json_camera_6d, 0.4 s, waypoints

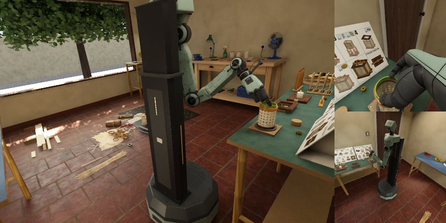R 525 -55 917, 63 78 9, -33 37 -87, 32, tips 20 20 149, 19 91 150, 8 53 81, -13 50 71. Base. Camera 499, -8 -92 -37
{"arm": {"position": [0.525, -0.055, 0.917], "rotation": [0.706, -0.512, -0.489, -0.332, 0.370, -0.867], "gripper": 0.032, "thumb": [0.020, 0.020, 0.149], "index": [0.019, 0.091, 0.150], "middle": [0.008, 0.053, 0.081], "ring": [-0.013, 0.050, 0.071]}, "base": [0.000, 0.000, 0.000]}

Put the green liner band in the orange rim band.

{"arm": {"position": [0.526, -0.047, 0.921], "rotation": [0.664, -0.560, -0.495, -0.333, 0.371, -0.867], "gripper": 0.017, "thumb": [0.020, 0.026, 0.148], "index": [0.021, 0.085, 0.149], "middle": [0.008, 0.053, 0.080], "ring": [-0.013, 0.050, 0.071]}, "base": [0.000, 0.000, -0.001]}
